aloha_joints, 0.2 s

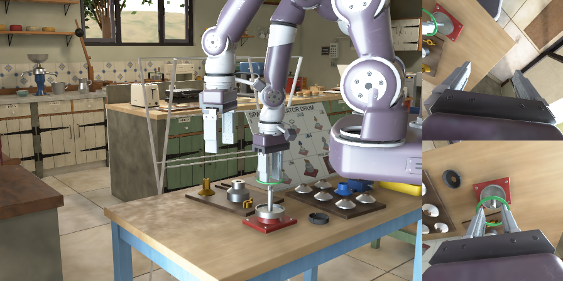R joints -26 23 32 116 -1 9 58, 321 -64 977, 0 0 -100, 51 86 0, 36. L joints -5 11 17 117 0 36 5, 380 164 1112, 0 0 -100, 0 100 0, 94. Torso joints 830. Base. Camera 22 1088 1315, 37 -91 -20, -93 -38 -1
[-0.079, 0.185, 0.294, 2.034, 0.000, 0.629, 0.079, 1.00, -0.448, 0.400, 0.559, 2.022, -0.019, 0.163, 1.006, 0.39, 0.830, 0.000, 0.000, 0.000]

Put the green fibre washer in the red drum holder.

[-0.079, 0.186, 0.294, 2.033, 0.001, 0.628, 0.078, 1.00, -0.464, 0.487, 0.597, 1.973, 0.011, 0.089, 0.994, 0.43, 0.830, 0.000, 0.000, 0.000]
